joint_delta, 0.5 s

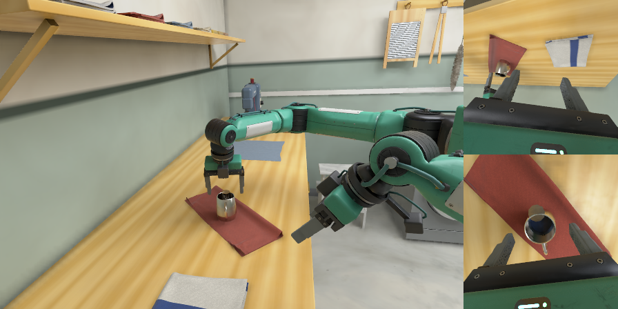R joints 91 76 -86 90 82 -103 -44, 530 -604 108, -11 -17 -98, -84 54 -1, 94. L joints 87 7 -72 91 78 -68 13, 581 -199 214, 21 -61 -77, 94 34 -1, 70. Torso joints 604. Camera 928 113 522, -48 -81 -34, -85 53 -5

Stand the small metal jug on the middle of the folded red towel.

R558550556529510392463509
